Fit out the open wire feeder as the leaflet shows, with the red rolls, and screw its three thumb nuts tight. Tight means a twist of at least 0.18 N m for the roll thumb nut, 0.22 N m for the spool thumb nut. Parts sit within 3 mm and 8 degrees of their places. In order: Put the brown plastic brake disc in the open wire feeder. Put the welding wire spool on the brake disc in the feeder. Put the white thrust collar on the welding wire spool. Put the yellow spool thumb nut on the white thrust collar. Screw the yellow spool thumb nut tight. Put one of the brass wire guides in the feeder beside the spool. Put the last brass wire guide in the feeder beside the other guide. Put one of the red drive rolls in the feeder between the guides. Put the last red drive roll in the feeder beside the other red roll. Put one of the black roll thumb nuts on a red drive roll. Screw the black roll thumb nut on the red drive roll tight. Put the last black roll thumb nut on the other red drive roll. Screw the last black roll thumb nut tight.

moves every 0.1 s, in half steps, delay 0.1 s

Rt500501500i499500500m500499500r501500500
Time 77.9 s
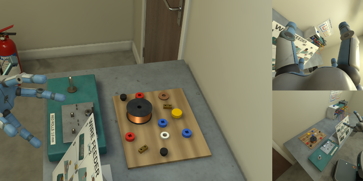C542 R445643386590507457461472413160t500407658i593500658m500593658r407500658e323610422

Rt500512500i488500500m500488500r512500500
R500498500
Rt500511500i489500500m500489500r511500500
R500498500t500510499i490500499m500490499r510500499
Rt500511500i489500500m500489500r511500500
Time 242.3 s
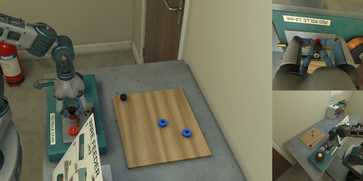C542 R448713458500600500531500595033t500474658i526500657m500526658r474500658e389610441

R500500500500392500500e499500502
R500500500500392500500
R498500499500392500500
R500500500500392500500
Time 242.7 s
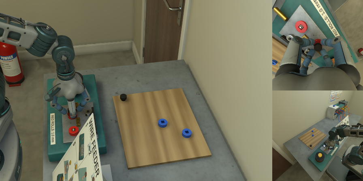C542 R448713458500600500454500589033t500474658i526500657m500526658r474500658e389610441

R502500499500394500500
R500500500498392499500t500506500i496500501m500494500r506500500
R498500499498392499500
R500498500500400500500t500506500i495500501m500494500e499500498
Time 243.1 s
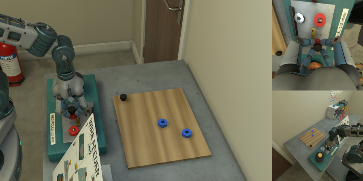C542 R448713458500600499405500530029t500476658i525500658m500524658r476500658e389610440

R500500500502436501500t500506500i494500500m500494500r506500500
R500500500500482500500t500501499i494500499m500499499r501500499
R501500498500540500500t500504498i495500498m500494497r505500498
R500502500500584500500t500508495i489500494m500487493r511500494
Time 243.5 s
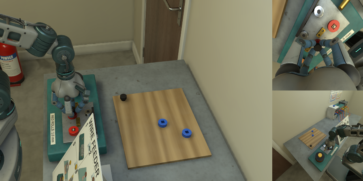C542 R448712458500600500400500497024t500479658i521500659m500522659r478500658e389610440

R500500500500606500500t500512494i484500491m500481491r518500491
R500500500500610500500i483500491m500481491r518500491
R500498500500608500500
R500498500500608500500t500511495
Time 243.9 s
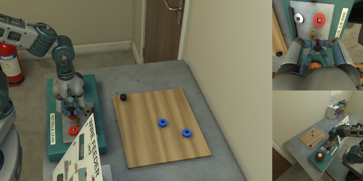C542 R448713458500600500425500566021t500481657i520500657m500521658r480500657e389610441

R500498500500610500500
R500498500500610500500
R500498500500608500500
R502498501500608500500
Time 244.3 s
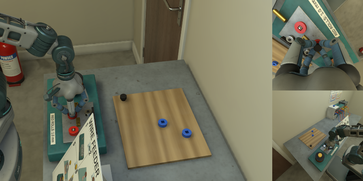C542 R448713458500600500494500600021t500481657i520500657m500521658r480500657e389610441

R502500501500608500500
R502500501500608500500
R502498501500608500500
R502498501500610500500
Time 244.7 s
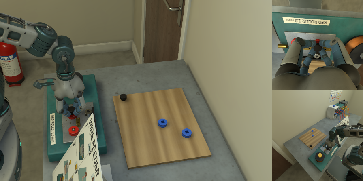C542 R448713458499600500566500575021t500480657i520500657m500521658r480500657e389610442

R502500501501610498500
R502500499501608498500
R502498499500608500500
R502500499500608500500
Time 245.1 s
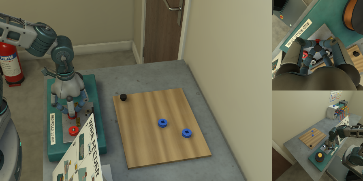C542 R448713458500600500600500506021t500480657i520500657m500521658r480500657e389610442

R502500499500610500500
R501498498501610498500
R501500498500608500500
R501500498500608500500
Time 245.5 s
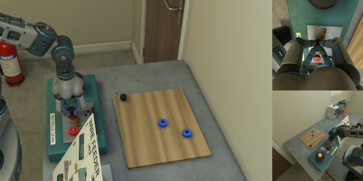C542 R448713458500600500567500426021t500481657i520500657m500521658r480500657e388610443

R501500498500610500500
R501500498501610498500
R501500498501608498500
R501500498500608500500
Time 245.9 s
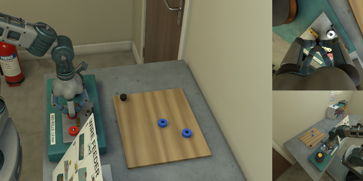C542 R448713458500600500505500400021t500481657i520500657m500521658r480500657e388610443

R501500498500610500500
R501500498500610500500
R501500498500608500500
R501500498500600500500
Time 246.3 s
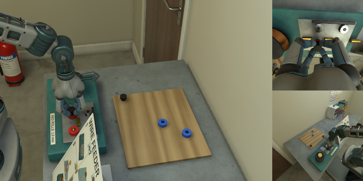C542 R448713458500600500432500426021t500481657i520500657m500521658r480500657e389610443

R501500498500564500500
R500500500500526500500
hold
hold
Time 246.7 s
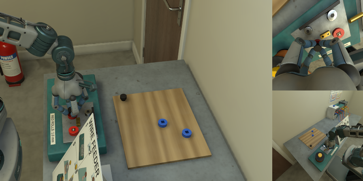C542 R448713458500600500409500458021t500481657i520500657m500521658r480500657e389610443

R500500500501500498500t500508497i487500494m499486494r513500494
R501500498501502498500t500503499i496500498m500495498r505500498
R501498498500498500500t500499500i501500500m500501500r499500500
R501498498500488500500t500497500i503500500m500503500r497500500
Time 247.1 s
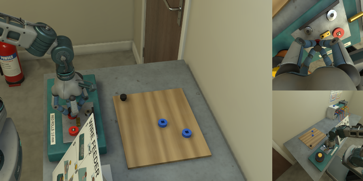C542 R448713458501600500409501458022t500480658i521500658m500521658r479500658e388610443

R500500500500452500500t500495500i505500500m500505500r495500500
R498500499500414500500t500494499i505500499m500505499r495500499
R500500500500396500500t500496500i504500500e497502503
R500500500500392500500m500501500r499500500
